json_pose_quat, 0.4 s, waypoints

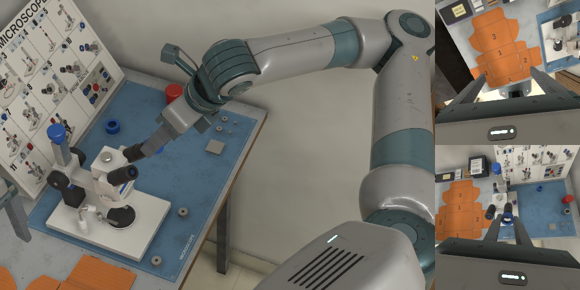R 539 -318 1065, 50 16 -85, 0 -98 -19, 34. L 589 32 1092, 0 0 -100, 0 -100 0, 128. Base. Camera 31 258 1969, 35 -54 -77, -84 -55 0
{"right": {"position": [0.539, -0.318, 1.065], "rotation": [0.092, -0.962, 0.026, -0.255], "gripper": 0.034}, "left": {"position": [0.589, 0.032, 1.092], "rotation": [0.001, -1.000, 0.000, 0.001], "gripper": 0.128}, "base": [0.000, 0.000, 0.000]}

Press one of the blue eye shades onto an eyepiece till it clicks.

{"right": {"position": [0.551, -0.316, 1.053], "rotation": [0.092, -0.963, 0.025, -0.253], "gripper": 0.000}, "base": [0.000, -0.001, -0.001]}
